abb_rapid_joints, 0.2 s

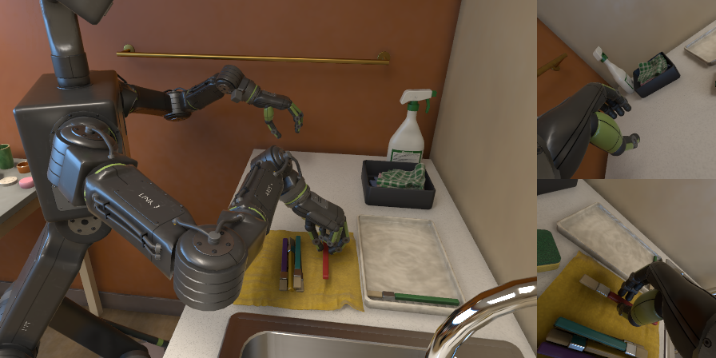R joints 68 60 -74 121 39 -89 84, 484 -275 961, 5 -3 -100, 91 -42 6, 9, tips 15 36 124, 24 60 125, 6 60 125, -10 42 58, -22 41 52. L joints 58 44 -47 118 39 -74 40, 543 139 1067, 33 -10 -94, -89 29 -35, 41, tips 15 -19 124, 21 -75 125, 4 -75 125, -13 -76 122, -28 -77 109. Torso joints 440. Base. Camera 156 -904 1483, 27 85 -46, 95 -30 0
T_ROB_R: MoveAbsJ [68.4,59.6,-74.1,121.5,38.9,-89.0,84.0], vmax, fine, tool0;
T_ROB_R: g_MoveTo 8.5;
T_ROB_R: Set_thumb [15.2,36.3,123.5];
T_ROB_R: Set_index [23.7,59.7,125.3];
T_ROB_R: Set_middle [6.0,60.0,124.9];
T_ROB_R: Set_ring [-9.7,41.9,57.9];
T_ROB_R: Set_little [-21.5,41.0,52.2];
T_ROB_L: MoveAbsJ [58.0,43.7,-46.6,118.3,39.3,-73.7,40.4], vmax, fine, tool0;
T_ROB_L: g_MoveTo 40.8;
T_ROB_L: Set_thumb [14.5,-19.1,124.1];
T_ROB_L: Set_index [21.2,-75.0,125.3];
T_ROB_L: Set_middle [3.7,-74.8,125.2];
T_ROB_L: Set_ring [-12.6,-76.0,121.9];
T_ROB_L: Set_little [-27.6,-77.4,109.2];
Set_torso [440.0];
Set_base [0.0,0.0,0.0];

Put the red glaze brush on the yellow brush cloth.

T_ROB_R: MoveAbsJ [67.7,60.6,-73.9,124.8,39.2,-90.2,84.7], vmax, fine, tool0;
T_ROB_R: g_MoveTo 0.0;
T_ROB_R: Set_thumb [16.1,42.4,121.7];
T_ROB_R: Set_index [22.6,56.7,124.3];
T_ROB_R: Set_middle [5.9,57.4,123.8];
T_ROB_R: Set_ring [-9.9,42.4,57.4];
T_ROB_R: Set_little [-21.5,41.5,51.9];
T_ROB_L: g_MoveTo 40.9;
T_ROB_L: Set_thumb [14.7,-18.9,124.1];
T_ROB_L: Set_index [21.2,-75.0,125.2];
T_ROB_L: Set_middle [3.7,-74.9,125.2];
T_ROB_L: Set_ring [-12.6,-76.0,121.8];
T_ROB_L: Set_little [-27.6,-77.3,109.2];
Set_base [-0.2,0.0,0.0];
